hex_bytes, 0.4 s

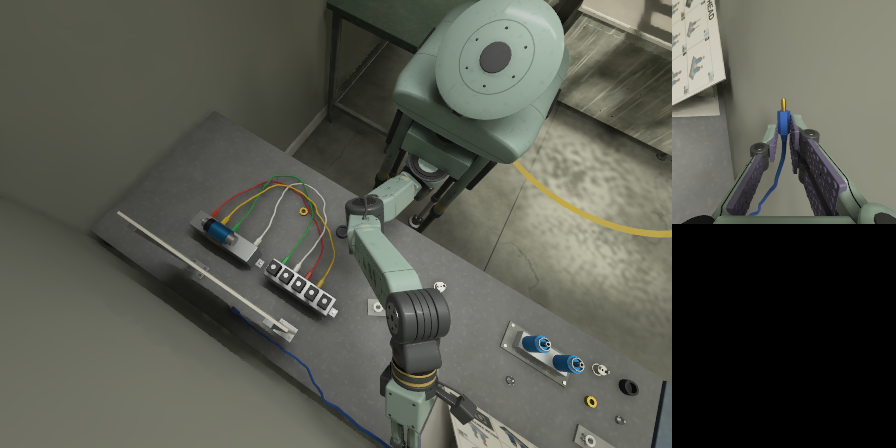R 155 568 -165, 6 58 -81, -61 -62 -49, 14. Base. Camera 968, 6 93 36, 100 -7 0

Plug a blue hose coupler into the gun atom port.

BBBA0D57E62BA798C0FEF800800800
